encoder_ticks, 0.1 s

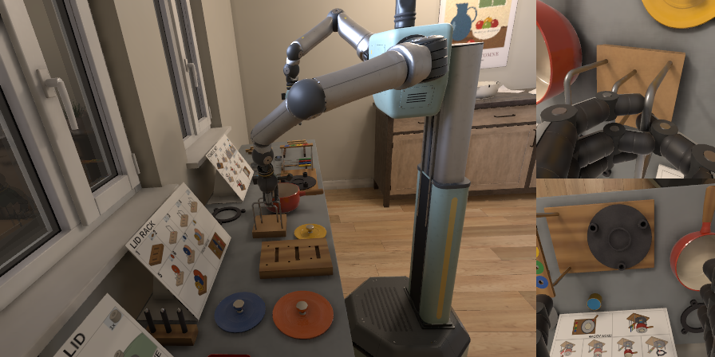R joints -30 128 21 121 -61 20 53, 440 -371 376, 0 0 -100, 0 100 0, 126, tips 0 -75 145, 23 74 147, 0 74 147, -23 74 147. L joints 82 27 -113 85 -45 6 58, 551 63 148, 0 -35 -94, 1 94 -35, 0, tips 0 18 144, 23 6 134, 0 13 119, -23 6 135. Torso joints 853. Base. Camera 413 1145 686, 12 -92 -37, -99 -8 -11
1702,3499,2290,3425,1360,2270,2652,126,0,-75,145,23,74,147,0,74,147,-23,74,147,2986,2355,757,3010,1535,2122,2707,0,0,18,144,23,6,134,0,13,119,-23,6,135,853,0,0,2048

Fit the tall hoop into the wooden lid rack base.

1703,3499,2290,3426,1359,2270,2653,126,0,-75,145,23,74,147,0,74,147,-23,74,147,3008,2370,777,3048,1502,2105,2759,0,0,2,137,23,8,134,0,17,119,-23,7,135,853,0,0,2048
